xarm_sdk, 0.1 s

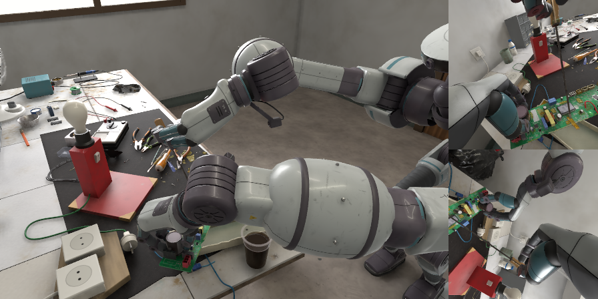R 984 -187 285, 43 -79 -43, 86 50 -8, 6, tips 21 41 153, 29 69 154, 7 67 153. L 1040 -70 94, -16 -15 -98, -73 68 2, 25, tips 19 -33 153, 31 -79 154, 5 -79 154. Camera 1165 380 603, -41 -74 -53, -86 50 -2
right.set_servo_cartesian([984.5, -186.7, 285.3, -170.1, 64.0, 129.3])
right.set_gripper_position(45)
right.move_thumb(20.7, 41.4, 152.8)
right.move_index(29.0, 68.8, 153.7)
right.move_middle(6.8, 67.4, 153.0)
left.set_servo_cartesian([1040.3, -69.8, 94.3, 179.1, -12.7, -132.9])
left.set_gripper_position(179)
left.move_thumb(19.1, -33.4, 152.8)
left.move_index(30.6, -78.7, 154.2)
left.move_middle(5.3, -79.0, 153.8)

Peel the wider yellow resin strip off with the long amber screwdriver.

right.set_servo_cartesian([986.3, -187.5, 285.2, -169.9, 63.8, 129.5])
right.set_gripper_position(1)
right.move_thumb(21.8, 70.6, 141.7)
right.move_index(28.9, 50.2, 145.3)
right.move_middle(7.0, 57.8, 147.9)
left.set_servo_cartesian([1040.0, -69.9, 96.0, 178.9, -13.3, -132.7])
left.set_gripper_position(72)
left.move_thumb(24.4, -64.6, 142.7)
left.move_index(29.5, -59.1, 147.2)
left.move_middle(6.0, -67.3, 149.4)
